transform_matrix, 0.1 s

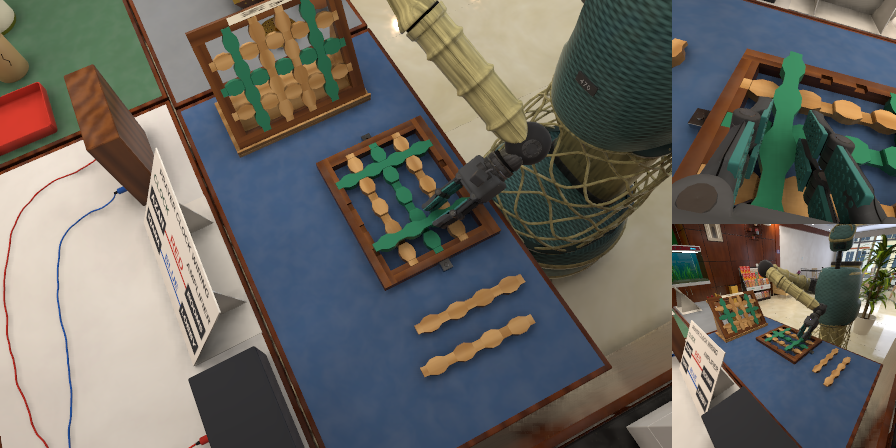R 630 77 67, 83 -1 -56, -5 -100 -5, 33. Camera 978 395 1036, -13 -39 -91, -88 47 -7
matrix: 0.554 -0.047 0.831 0.630 -0.068 -0.998 -0.010 0.077 0.829 -0.051 -0.556 0.067; gripper: 0.033

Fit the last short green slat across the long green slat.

matrix: 0.555 -0.046 0.831 0.631 -0.068 -0.998 -0.009 0.078 0.829 -0.051 -0.557 0.067; gripper: 0.023
